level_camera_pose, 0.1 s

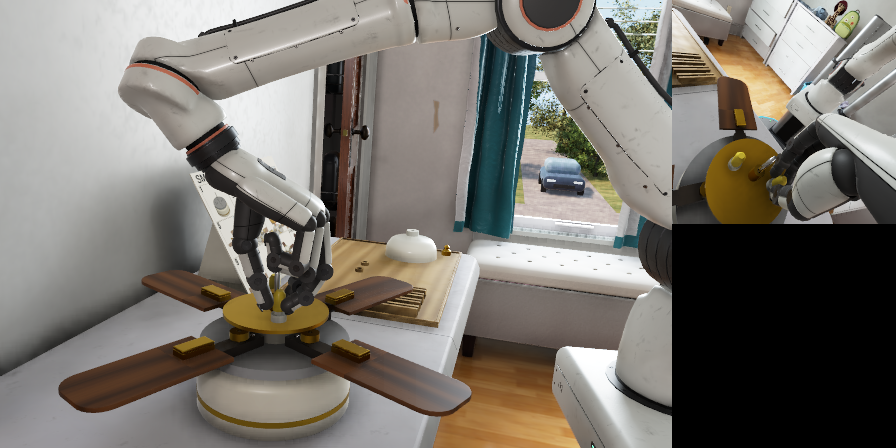R -60 265 718, 0 100 1, 99 0 12, 7, tips 21 51 177, 34 80 179, 9 79 178, -14 58 89, -30 56 81. Base. Camera 432, 1 23 97, 100 -5 0
R485566430500600501599500512007t500500500i500500500m500500500r500500500l500500500 B500500500

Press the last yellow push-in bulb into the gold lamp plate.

R485567430500600501599500512004t501503500i500498499m500499500r500500501l500500501
